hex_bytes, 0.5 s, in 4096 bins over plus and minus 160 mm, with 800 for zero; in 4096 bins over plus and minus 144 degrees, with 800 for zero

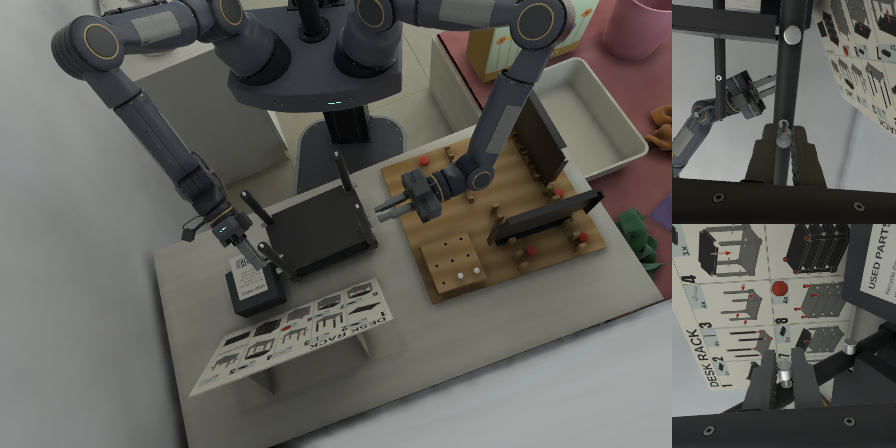R -329 898 253, 52 49 -70, -20 86 46, 12. L -48 900 356, -93 3 -37, 37 0 -93, 12. Base. Camera 1092, -16 93 35, 99 17 0

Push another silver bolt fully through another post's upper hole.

709807842800800800FED7FE7F88EB800800800FF8800800800
